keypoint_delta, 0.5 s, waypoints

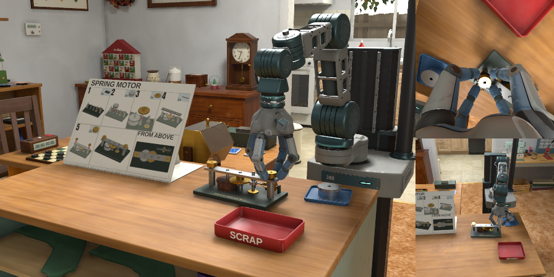R 153 339 1105, 0 100 0, -77 0 64, 37, tips 0 -28 158, 28 0 157, 0 28 158, -28 0 157. Base. Camera 423, 0 23 97, 100 1 0

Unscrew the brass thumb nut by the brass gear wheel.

R500500500454501494545501506t500509500i492500500m500492500r507500500
